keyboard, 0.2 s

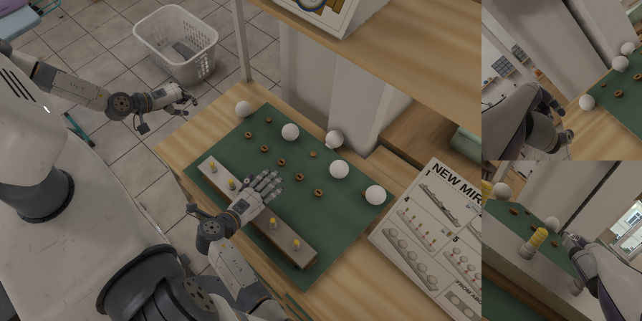R -68 1000 463, 31 88 35, 58 -47 66, 30, tips 55 104 75, 27 143 97, 4 153 102, -17 145 97, -40 123 85. L -263 887 740, 40 88 24, -76 47 -45, 14, tips 15 -27 124, 15 -68 125, 6 -44 74, -10 -40 66, -21 -39 59. Base. Camera 1022, -10 85 52, 99 12 0

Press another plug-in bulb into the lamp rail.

R> f12
